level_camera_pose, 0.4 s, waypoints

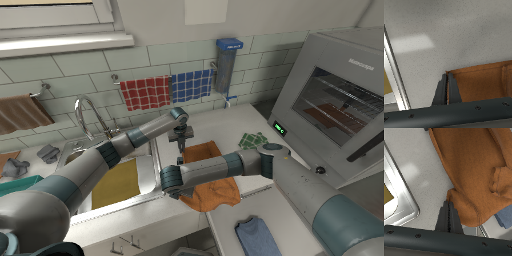R -43 701 277, 8 97 23, 95 -1 -32, 3. L -59 704 518, 0 100 0, 96 0 28, 5. Base. Head 8 45. Camera 1628, 0 71 71, 100 0 0
R489675319508597523595499468003 L485676379500600500596500528005 B500500500 E500500

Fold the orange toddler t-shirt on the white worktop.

R491676319507597522595500468000 L487677380500600499596501528000
